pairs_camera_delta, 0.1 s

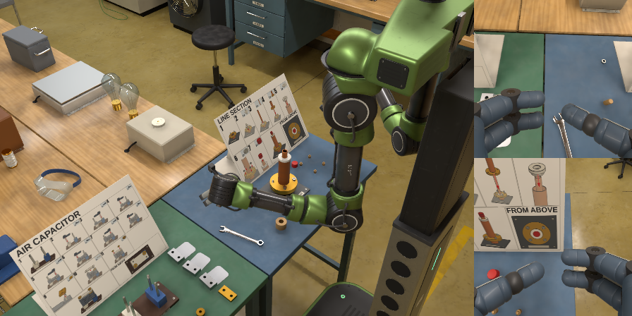R 344 -209 1908, -49 33 81, 60 -54 59, 16, tips 0 -17 129, 12 16 131, -12 15 130. L -80 118 1561, -41 27 87, 73 -47 50, 16, tips 0 17 129, 12 -16 131, -12 -16 130. Base. Camera 2200, -4 -75 -66

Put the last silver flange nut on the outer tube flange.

R: position x=-1 y=+0 z=+1 rotation rx=-0.1 ry=+0.1 rz=-0.1 grip=+1 thumb thumb_x=+0 thumb_y=+0 thumb_z=+0 index index_x=+0 index_y=+1 index_z=+1 middle middle_x=+0 middle_y=+0 middle_z=+0 | L: position x=-1 y=-2 z=+11 rotation rx=-0.6 ry=-0.3 rz=-2.6 grip=+5 thumb thumb_x=+0 thumb_y=+4 thumb_z=+0 index index_x=+0 index_y=-3 index_z=-1 middle middle_x=+0 middle_y=-4 middle_z=+0 | base forward=+0 left=+0 turn_left=+0.0
